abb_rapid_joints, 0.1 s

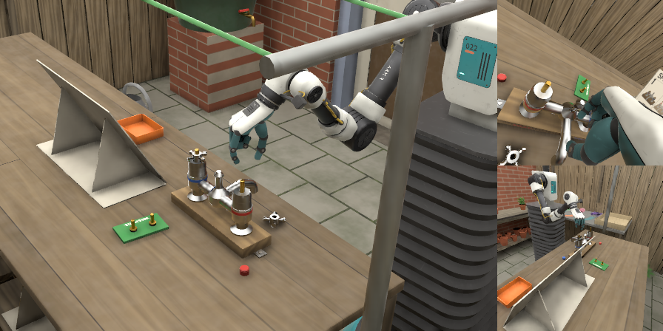R joints 27 12 110 -2 -101 20, 513 -320 177, 0 0 -100, 92 -38 0, 24, tips 15 19 124, 15 74 125, 6 43 74, -10 40 66, -21 39 60. Torso joints 400. Base. Camera 1471 617 949, -62 -60 -51, -71 71 2
MoveAbsJ [26.9,11.6,109.5,-1.8,-100.9,19.8], vmax, fine, tool0;
g_MoveTo 24.1;
Set_thumb [14.7,19.4,124.1];
Set_index [15.2,73.7,125.1];
Set_middle [6.4,43.2,73.8];
Set_ring [-9.6,40.0,66.4];
Set_little [-21.4,38.6,59.7];
Set_torso [399.6];
Set_base [0.0,0.0,0.0];

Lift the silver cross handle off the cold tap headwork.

MoveAbsJ [33.4,14.7,103.6,-3.4,-103.4,24.7], vmax, fine, tool0;
Set_thumb [14.8,18.5,124.2];
Set_index [15.2,73.6,125.1];
Set_middle [6.4,43.2,73.9];
Set_ring [-9.7,40.0,66.0];
Set_little [-21.3,38.6,59.7];
Set_base [0.0,0.1,0.0];
